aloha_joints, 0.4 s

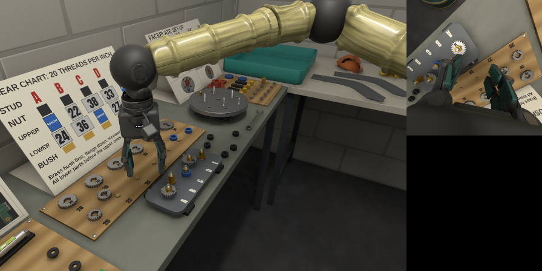R joints 103 19 77 89 -77 -82 -70, 778 67 100, -1 0 -100, 68 74 0, 58. Torso joints 565. Camera 356 401 509, 51 -67 -53, -79 -61 1
[1.802, 0.334, 1.342, 1.548, -1.339, -1.427, -1.226, 0.52, 0.565]

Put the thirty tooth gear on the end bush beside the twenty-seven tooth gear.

[1.780, 0.179, 1.314, 1.220, -1.301, -1.440, -0.870, 0.51, 0.564]
